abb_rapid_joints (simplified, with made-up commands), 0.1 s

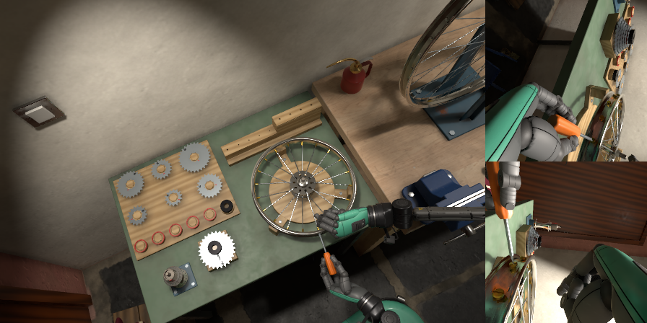R joints 60 49 -83 99 15 8 -9, 554 -23 147, 83 36 -42, -24 92 31, 0, tips 21 44 80, 17 48 124, 6 44 75, -10 40 66, -23 39 60. L joints 20 20 -75 100 -50 -82 -131, 442 15 58, 95 -25 17, -30 -61 74, 11, tips 14 -32 124, 23 -59 125, 6 -57 125, -10 -43 56, -22 -42 50. Torso joints 331. Base. Camera 387 207 1181, 39 -13 -91, -54 -83 -11
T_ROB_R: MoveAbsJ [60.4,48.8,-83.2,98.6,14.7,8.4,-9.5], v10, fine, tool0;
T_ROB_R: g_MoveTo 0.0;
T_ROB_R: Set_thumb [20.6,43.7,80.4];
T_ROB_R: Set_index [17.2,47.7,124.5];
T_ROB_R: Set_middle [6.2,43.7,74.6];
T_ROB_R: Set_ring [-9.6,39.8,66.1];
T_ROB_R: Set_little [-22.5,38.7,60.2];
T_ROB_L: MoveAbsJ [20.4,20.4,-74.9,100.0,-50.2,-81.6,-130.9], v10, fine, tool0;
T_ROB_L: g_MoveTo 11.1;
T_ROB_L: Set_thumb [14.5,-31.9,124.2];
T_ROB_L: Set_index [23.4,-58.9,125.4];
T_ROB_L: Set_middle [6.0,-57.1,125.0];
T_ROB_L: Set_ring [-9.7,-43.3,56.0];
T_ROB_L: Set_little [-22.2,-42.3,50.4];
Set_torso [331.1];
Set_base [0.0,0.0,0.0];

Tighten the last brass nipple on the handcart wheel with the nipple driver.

T_ROB_R: Set_thumb [20.6,43.7,79.9];
T_ROB_R: Set_index [17.3,48.1,124.3];
T_ROB_R: Set_middle [6.2,43.7,74.5];
T_ROB_R: Set_ring [-9.7,40.0,66.7];
T_ROB_R: Set_little [-22.5,38.7,60.1];
T_ROB_L: MoveAbsJ [22.2,16.1,-78.3,91.6,-57.6,-89.2,-138.1], v400, fine, tool0;
T_ROB_L: g_MoveTo 0.0;
T_ROB_L: Set_thumb [17.1,-51.2,117.0];
T_ROB_L: Set_index [20.9,-44.8,120.1];
T_ROB_L: Set_middle [6.5,-51.8,122.8];
T_ROB_L: Set_ring [-9.8,-43.4,56.0];
T_ROB_L: Set_little [-21.9,-42.4,50.4];
Set_base [-0.1,-0.1,0.0];
